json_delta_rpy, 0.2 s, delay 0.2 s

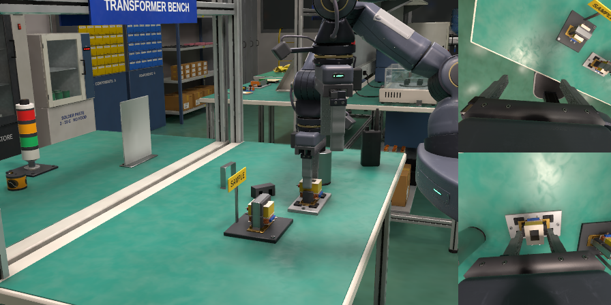R 436 -49 62, -1 0 -100, 35 94 0, 51. L 438 264 238, 0 0 -100, 0 -100 0, 110. Base. Camera 569 1132 429, 5 -97 -24, -100 -4 -2

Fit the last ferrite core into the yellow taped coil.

{"right": {"position": {"x": 18.8, "y": -9.6, "z": 13.6}, "rotation": {"roll": 0.0, "pitch": 0.0, "yaw": -6.0}, "grip": 0.70}}
